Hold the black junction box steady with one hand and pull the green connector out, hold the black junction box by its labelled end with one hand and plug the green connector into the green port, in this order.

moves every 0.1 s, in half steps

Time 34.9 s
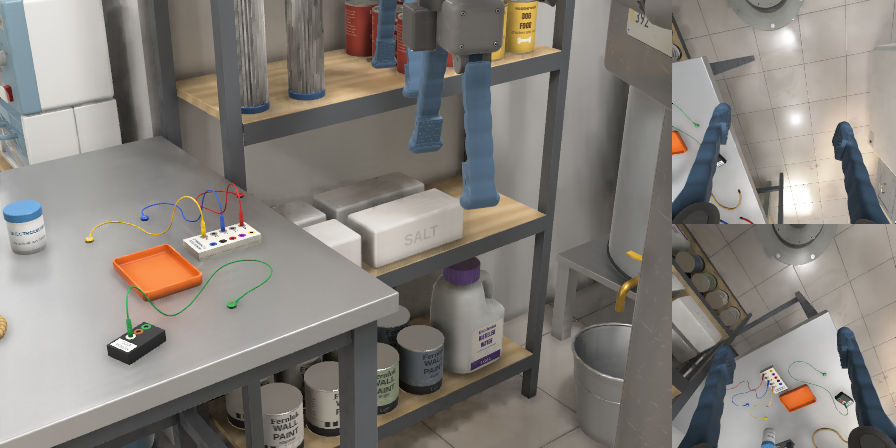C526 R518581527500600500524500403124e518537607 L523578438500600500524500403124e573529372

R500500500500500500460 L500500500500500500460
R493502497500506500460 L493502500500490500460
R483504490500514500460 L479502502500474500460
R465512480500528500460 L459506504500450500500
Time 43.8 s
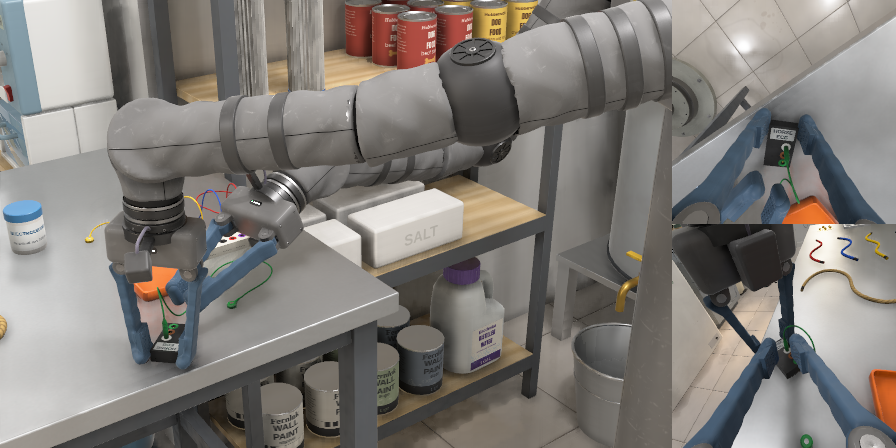C526 R450629469440537429424500565016e553615569 L446640458496600499402496517033e530560446

R500502500
hold
R499502498
R491508490
R482516481
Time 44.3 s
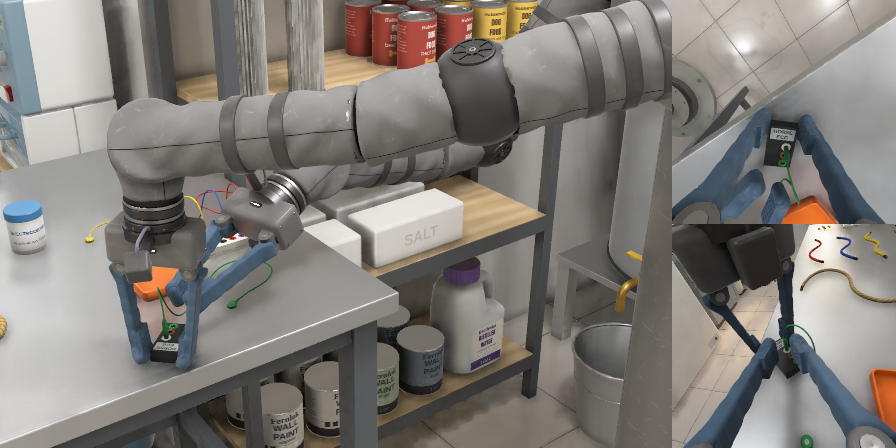C526 R450629469440537429424500565016e553615568 L446640458496600499402496517033e530560446

R477518472
R475520471
R479516476
R485512481
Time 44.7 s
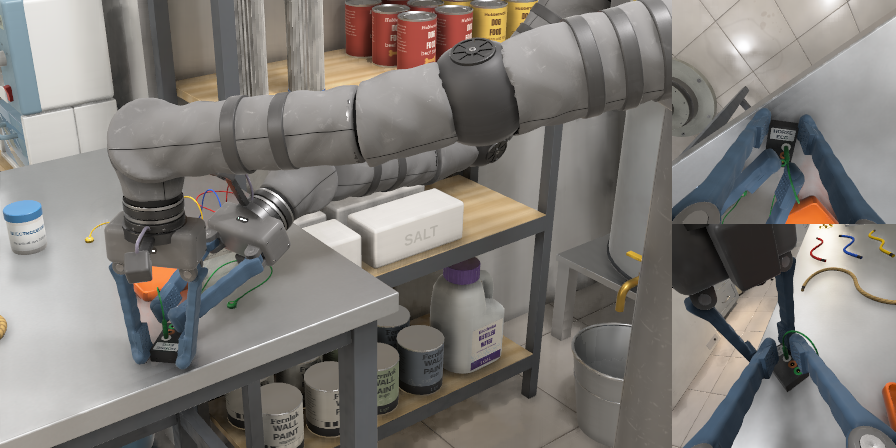C526 R446632464440537429424500565016e550613563 L446640458496600499402496517033e530560446

R491506490
hold
hold
R500502500500502500485
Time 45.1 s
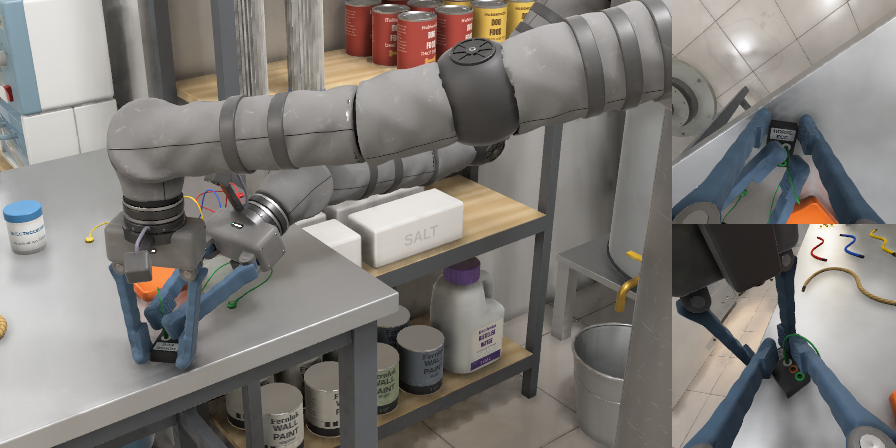C526 R445633463440537429424500565016e549612562 L446640458496600499402496517033e530560446

hold
hold
hold
hold
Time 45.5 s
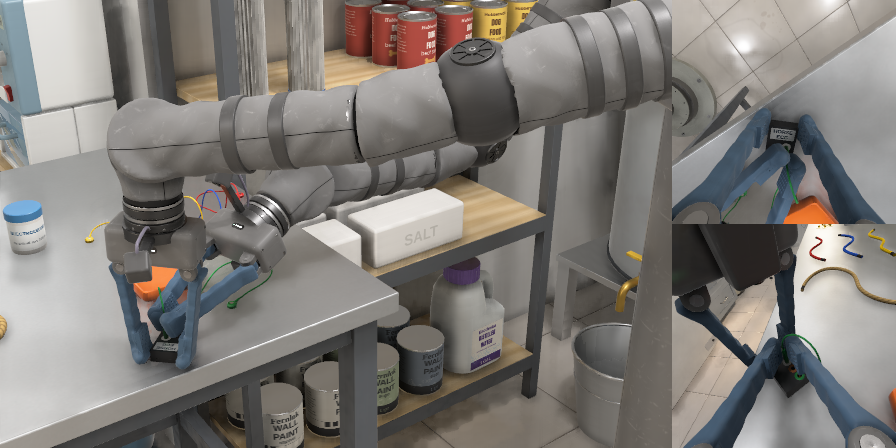C526 R445633463439537430425500566005e549612561 L446640458496600499402496517033e530560446

hold
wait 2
R500494500
R500490500
R500484500
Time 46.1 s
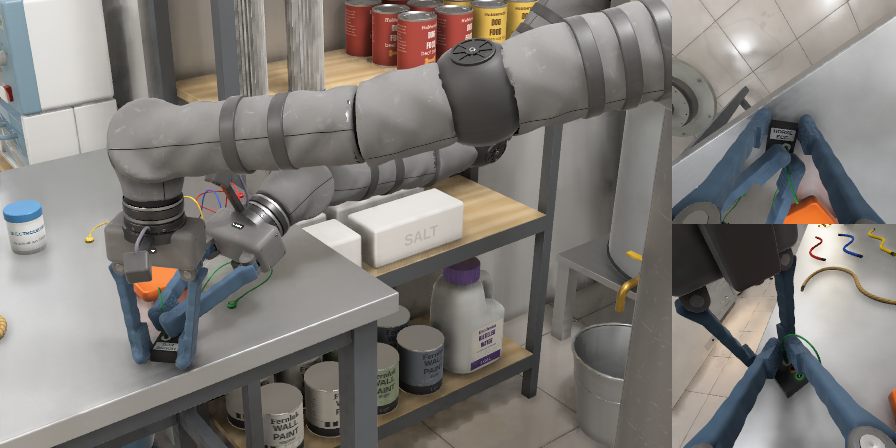C526 R445633463439537430425500566004e549612561 L446640458496600500402496517033e530560446

R500478500
R500476500
R499482503
R501488512
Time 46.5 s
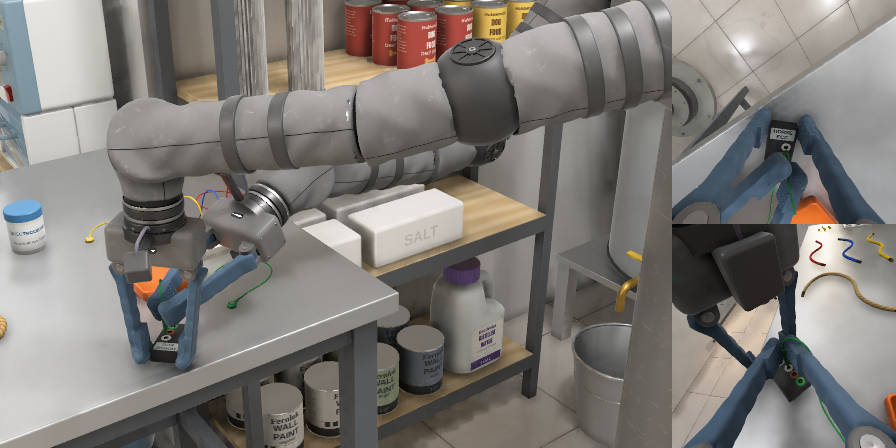C526 R445629463439537430425500566004e549612562 L446640458496600499402496517033e530560446

R503492522
R506496530
R505502533
R504504524
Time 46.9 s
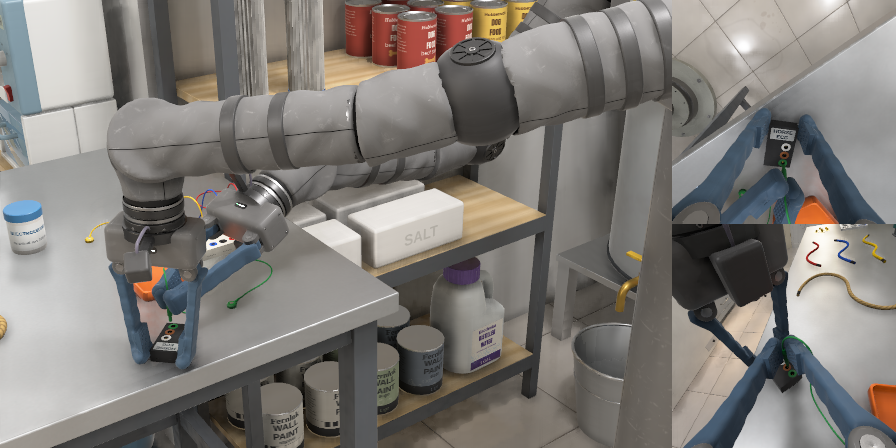C526 R446629468439537430425500566004e550613565 L446640458496600499402496517033e530560446

R502510513
R501510504
R500510500
R500508500
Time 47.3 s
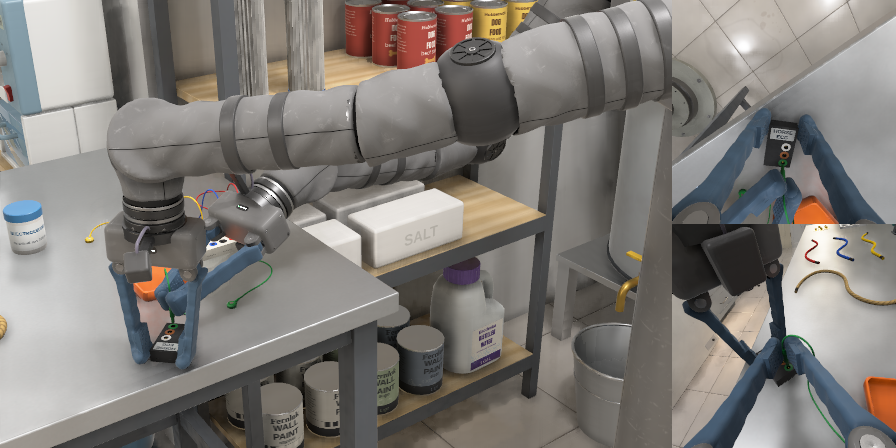C526 R446630469439537430425500566004e550614567 L446640458496600499402496517033e530560446

hold
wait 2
R497502499
R497504499
R497508499
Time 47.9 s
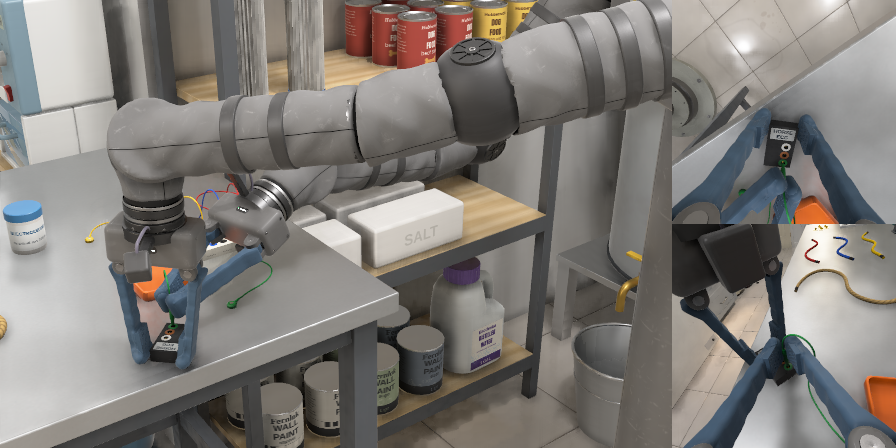C526 R445631469439537430424500566004e550614567 L446640458496600499402496517033e530560446

R500512500
R501516502
R503520501
R503524501
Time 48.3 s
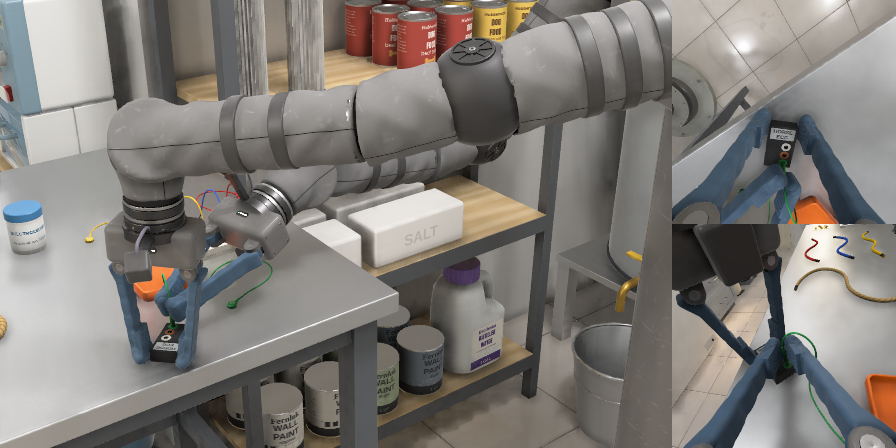C526 R445632469439536430424500566004e550614567 L446640458496600499402496517033e530560447

R504526502
R504526502
R504522502
R503512501
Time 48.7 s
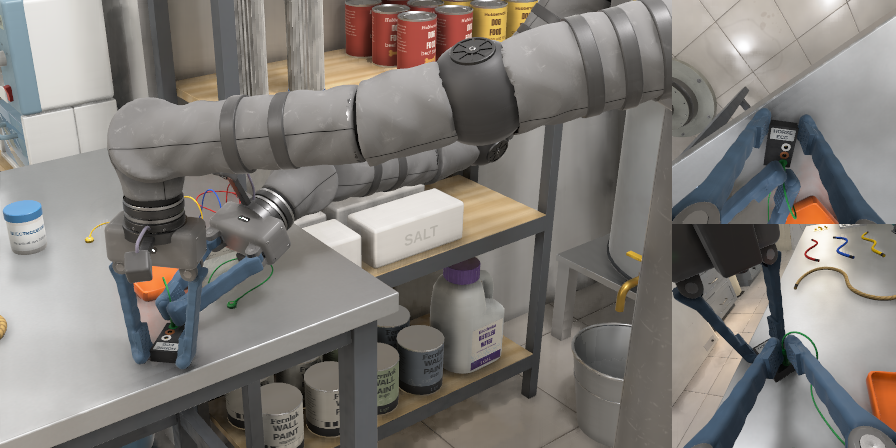C526 R446633469439536430425500566004e551614567 L446640458496600499402496517033e530560447

R500504500
R500500500
R500496500
hold
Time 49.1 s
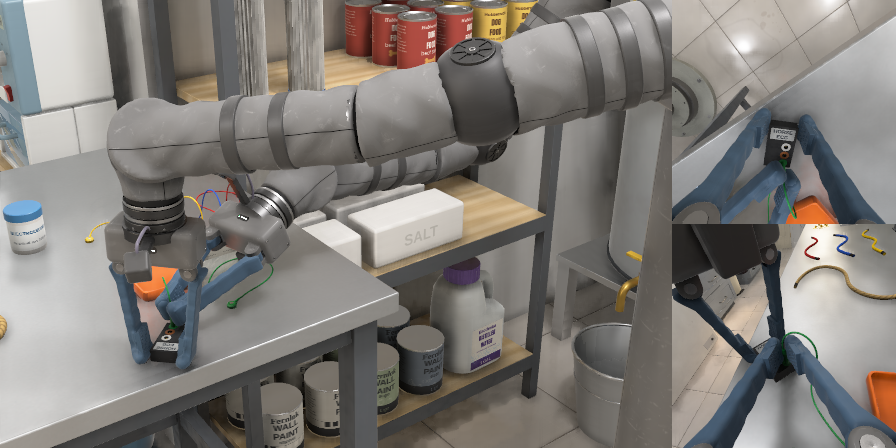C526 R446633469439537430425500566004e551614567 L446640458496600499402496517033e530560446

hold
hold
R500496500500500500510
hold
hold
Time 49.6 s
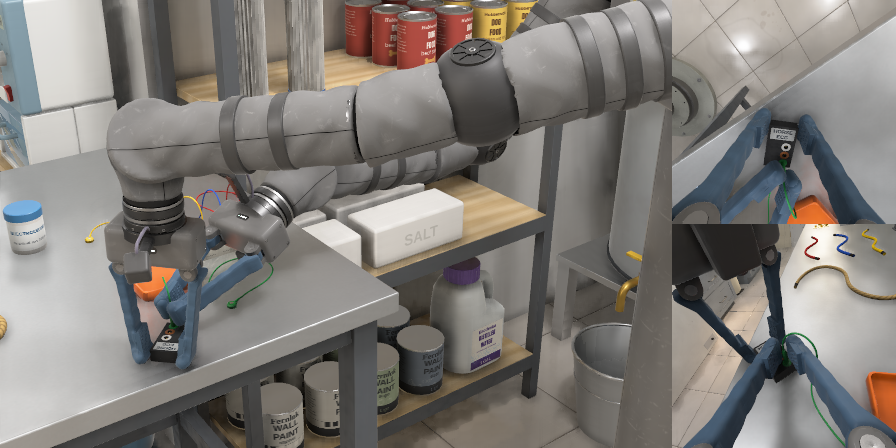C526 R446633469439537430425500566015e551614567 L446640458496600500402496517033e530560446

R500498500
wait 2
R502500503
R506498508
R514496517
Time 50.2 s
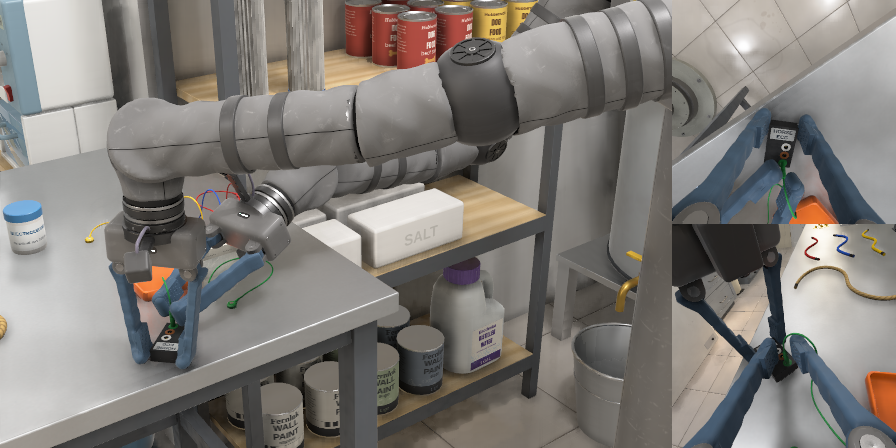C526 R446633470439537430425500566016e551614567 L446640458496600499402496517033e530560446

R522494526
R530488538
R535478551 L502502499
R534464557 L502500499500500500514
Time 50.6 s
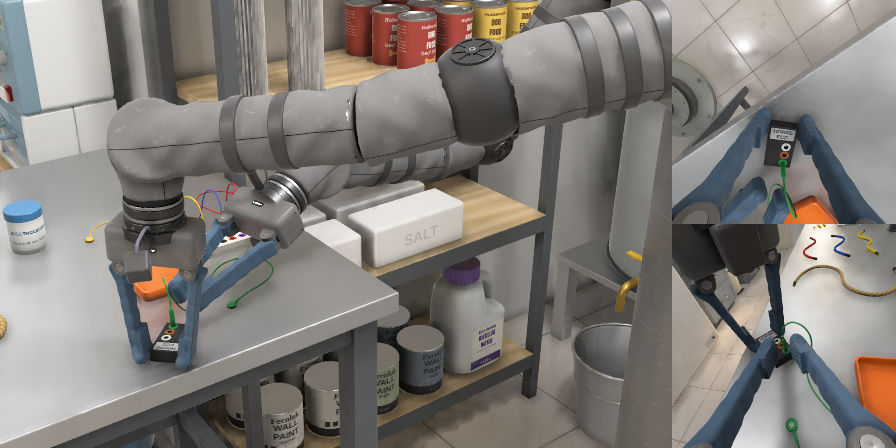C526 R451630476439537430425500566016e555617573 L446640458496600499402496517033e530560446

R530452562
R523446559
R518446555
R513454544
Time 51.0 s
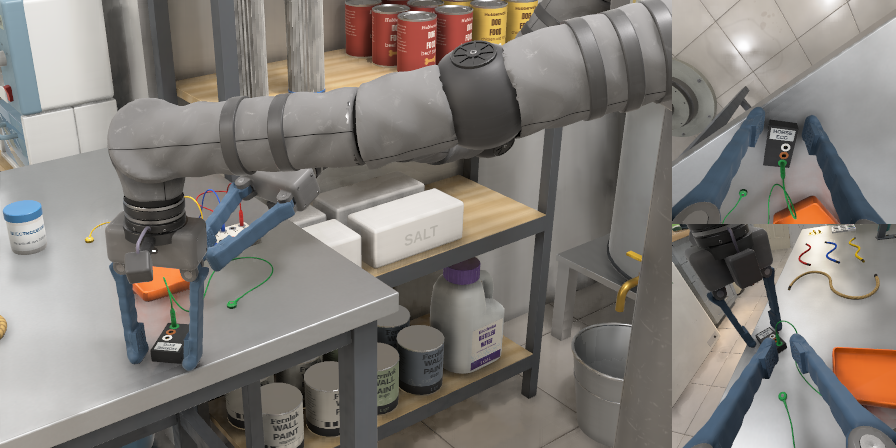C526 R455622486439537430425500566016e557617584 L446640458496600499402496517047e531560445

R511464534
R507474524 L500496500
R504484517 L500492500
R501490509 L500480500
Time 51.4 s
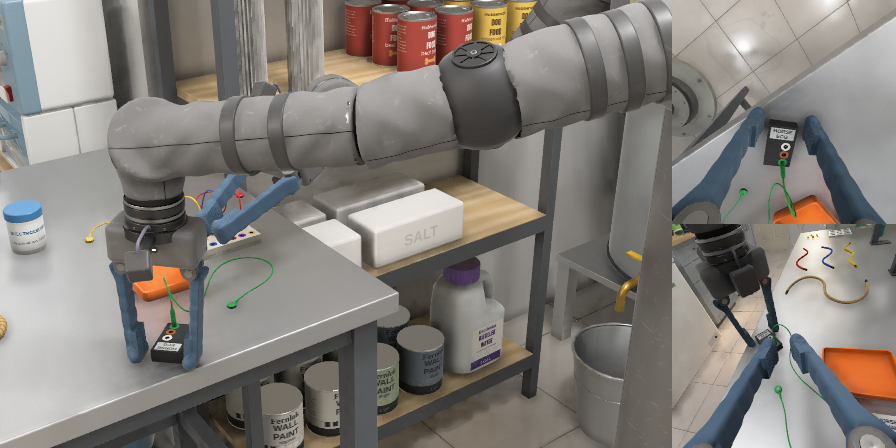C526 R457617491439537430425500566016e557616589 L446640458496600499402496517047e530560444

L500466500
L505446497
R500500500 L517430493
L533420488
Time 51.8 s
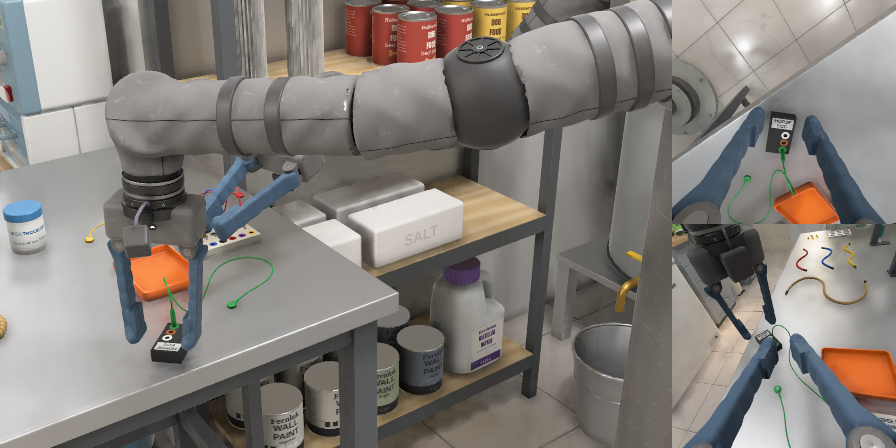C526 R457616492439537430425500566016e557616589 L447632457495600499402495517047e531558437

L545420481
L547428480
L539448483
L525468490
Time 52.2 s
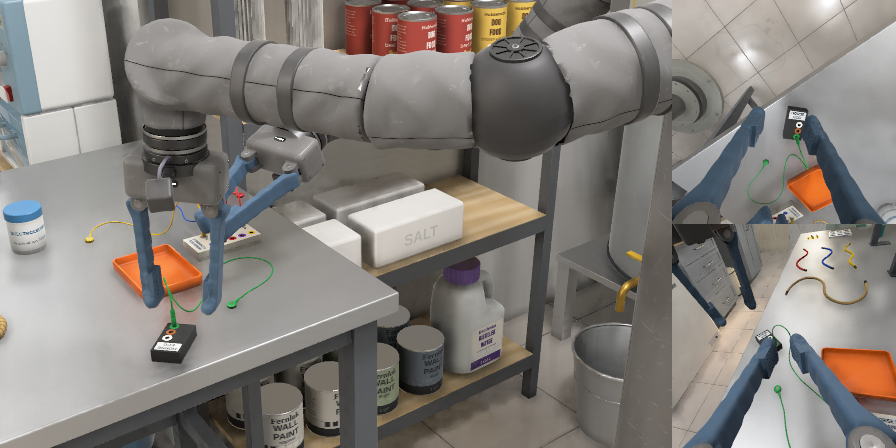C526 R457616492439537430424500566016e557616589 L455619454495600499402495517047e534554421

L512484497
hold
hold
hold
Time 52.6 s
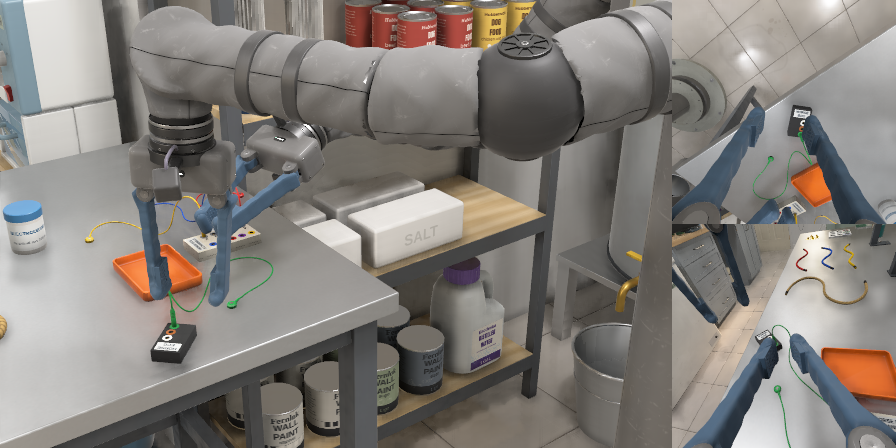C526 R457616492439537430425500566016e557616589 L456617454495600499402496517047e535553419

hold
hold
hold
hold
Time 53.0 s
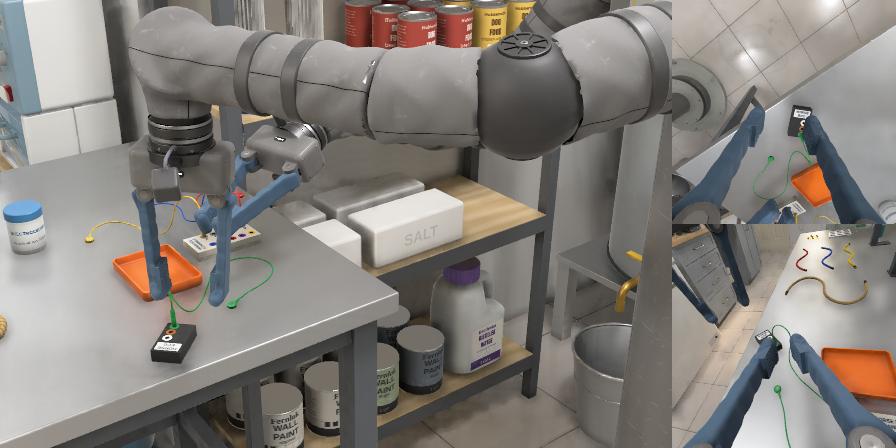C526 R457616492439537430425500566016e557616589 L456617454496600499402496517047e535553419

hold
hold
hold
hold
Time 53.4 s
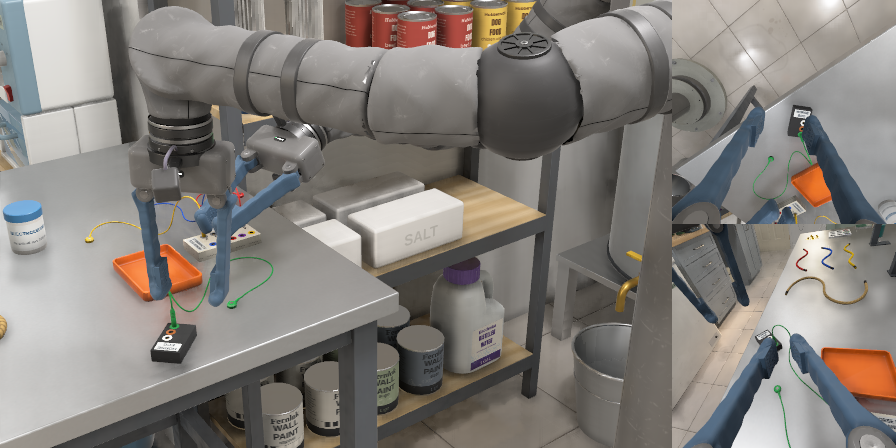C526 R457616492439537430425500566016e557616589 L456617454496600499402496517047e535553419

done
